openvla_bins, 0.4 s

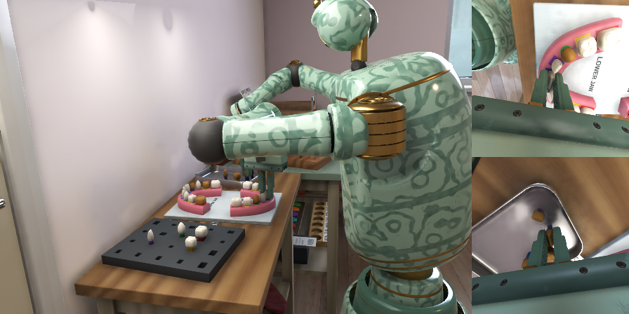R 37 52 1316, 5 96 26, 68 16 -71, 11. L 86 102 1076, 5 96 26, -90 -7 44, 11. Base. Camera 432, -5 -96 -26

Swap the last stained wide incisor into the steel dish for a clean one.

128 130 129 128 128 128 0 129 131 129 128 128 128 0 128 128 128
